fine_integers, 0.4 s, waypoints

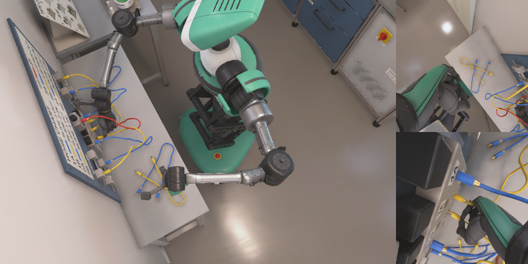R 600 -16 915, 32 81 -49, 1 -52 -85, 0, tips 18 39 107, 19 54 109, 7 46 63, -11 43 55, -22 42 51. L 435 324 1122, 5 -76 -64, 0 -64 76, 15, tips 18 -26 107, 17 -68 108, 7 -44 74, -10 -40 66, -21 -39 59. Base. Camera 428 619 2209, -15 -33 -93, -88 47 -2
59975,-1572,91512,-20920,1784,-3528,0,1793,3883,10651,1870,5413,10856,656,4551,6252,-1065,4343,5538,-2198,4226,5051,43484,32380,112201,22710,289,584,1460,1759,-2613,10658,1745,-6791,10780,653,-4355,7374,-976,-3989,6552,-2140,-3895,5942,0,0,0

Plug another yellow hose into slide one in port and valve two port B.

60860,-2297,92051,-21027,1585,-3553,0,2124,6010,9099,2378,3289,9192,656,4551,6264,-1086,4353,5506,-2138,4225,5075,43528,32395,112180,22707,289,584,1439,1755,-2593,10658,1747,-6796,10776,652,-4356,7385,-979,-4002,6531,-2121,-3896,5945,5,-1,0
